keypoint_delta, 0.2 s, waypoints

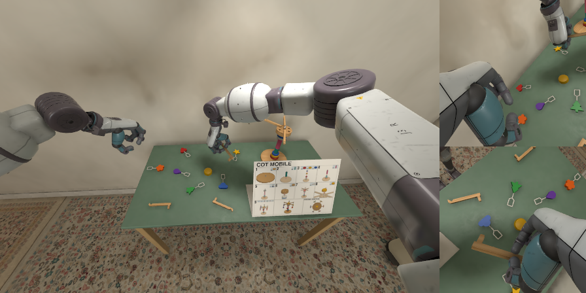R 31 575 592, 60 78 14, -75 62 -22, 0, tips 23 44 133, 27 70 136, 9 56 79. L -353 422 444, -1 100 1, -35 0 -94, 8, tips 24 -38 133, 26 -78 135, 9 -54 92. Base. Head -2 43. Camera 788, 0 69 73, 100 0 0

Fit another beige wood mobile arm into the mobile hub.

R551486494499479557500488547t502514493i503486492m500499500 L500500500502500504499500495t500500500i500500500m500500500 B500500500
